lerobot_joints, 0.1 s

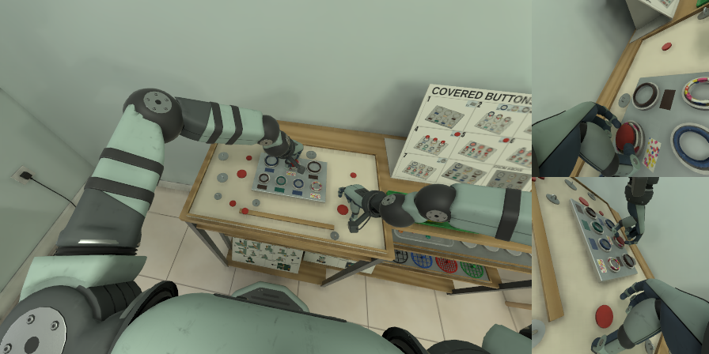R joints 114 53 43 130 30 31 -55, 433 -180 38, 0 0 -100, 91 41 0, 47, tips 13 -3 104, 13 77 103, 5 37 62, -8 34 55. L joints 102 11 56 85 35 14 -41, 572 -6 35, -1 -1 -100, -90 44 0, 19, tips 14 -17 91, 14 -59 92, 6 -38 52, -8 -36 47. Torso joints 753. Base. Head 10 57. Camera 124 11 623, 53 9 -84, 17 -98 0
{"right_j1.pos": 113.6, "right_j2.pos": 53.3, "right_j3.pos": 42.6, "right_j4.pos": 129.7, "right_j5.pos": 29.7, "right_j6.pos": 30.9, "right_j7.pos": -55.2, "right_grip.pos": 58, "right_thumb_x.pos": 12.8, "right_thumb_y.pos": -2.7, "right_thumb_z.pos": 104.0, "right_index_x.pos": 12.7, "right_index_y.pos": 77.4, "right_index_z.pos": 102.6, "right_middle_x.pos": 5.0, "right_middle_y.pos": 36.7, "right_middle_z.pos": 62.2, "right_ring_x.pos": -8.3, "right_ring_y.pos": 33.9, "right_ring_z.pos": 55.1, "left_j1.pos": 101.7, "left_j2.pos": 10.9, "left_j3.pos": 56.5, "left_j4.pos": 85.3, "left_j5.pos": 35.1, "left_j6.pos": 14.1, "left_j7.pos": -41.0, "left_grip.pos": 23, "left_thumb_x.pos": 13.9, "left_thumb_y.pos": -17.3, "left_thumb_z.pos": 91.3, "left_index_x.pos": 14.0, "left_index_y.pos": -58.8, "left_index_z.pos": 91.7, "left_middle_x.pos": 5.5, "left_middle_y.pos": -38.2, "left_middle_z.pos": 52.5, "left_ring_x.pos": -8.5, "left_ring_y.pos": -35.8, "left_ring_z.pos": 46.7, "t1.pos": 753.1, "forward.pos": 0.0, "left.pos": 0.0, "turn_left.pos": 0.0, "pan.pos": 10.0, "tilt.pos": 57.0}

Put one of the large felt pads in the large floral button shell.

{"right_j1.pos": 113.2, "right_j2.pos": 53.0, "right_j3.pos": 42.6, "right_j4.pos": 129.6, "right_j5.pos": 29.4, "right_j6.pos": 31.1, "right_j7.pos": -55.2, "right_grip.pos": 42, "right_thumb_x.pos": 12.9, "right_thumb_y.pos": 8.4, "right_thumb_z.pos": 92.2, "right_index_x.pos": 12.7, "right_index_y.pos": 71.1, "right_index_z.pos": 92.9, "right_middle_x.pos": 4.8, "right_middle_y.pos": 36.9, "right_middle_z.pos": 62.3, "right_ring_x.pos": -8.3, "right_ring_y.pos": 33.9, "right_ring_z.pos": 55.2, "left_j1.pos": 101.4, "left_j2.pos": 10.9, "left_j3.pos": 56.2, "left_j4.pos": 85.2, "left_j5.pos": 34.7, "left_j6.pos": 14.3, "left_j7.pos": -41.2, "left_grip.pos": 4, "left_thumb_x.pos": 13.8, "left_thumb_y.pos": -23.8, "left_thumb_z.pos": 88.9, "left_index_x.pos": 15.3, "left_index_y.pos": -50.5, "left_index_z.pos": 88.8, "left_middle_x.pos": 5.6, "left_middle_y.pos": -38.2, "left_middle_z.pos": 52.4, "left_ring_x.pos": -8.4, "left_ring_y.pos": -35.8, "left_ring_z.pos": 46.6, "t1.pos": 753.1, "forward.pos": -0.2, "left.pos": 0.1, "turn_left.pos": 0.0, "pan.pos": 10.0, "tilt.pos": 57.0}
